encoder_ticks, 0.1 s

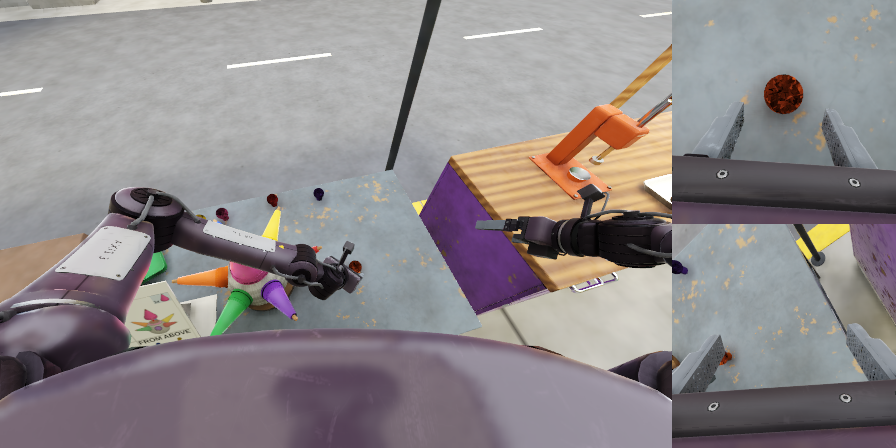R joints 74 115 -89 127 -39 6 115, 397 -401 1089, 54 26 -80, -10 -92 -37, 110. L joints 68 22 -121 105 -17 -48 108, 388 -48 872, 46 -34 -82, -60 -80 0, 70. Torso joints 861. Base. Head 0 57. Camera 124 -3 1558, 54 0 -84, 0 -100 0
2885,3357,1040,3495,1604,2118,3361,110,2818,2294,670,3242,1854,1499,3271,70,861,0,0,2048,2047,2701

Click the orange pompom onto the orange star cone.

2885,3356,1040,3494,1604,2118,3360,110,2814,2287,663,3227,1871,1504,3263,70,861,0,0,2048,2047,2701
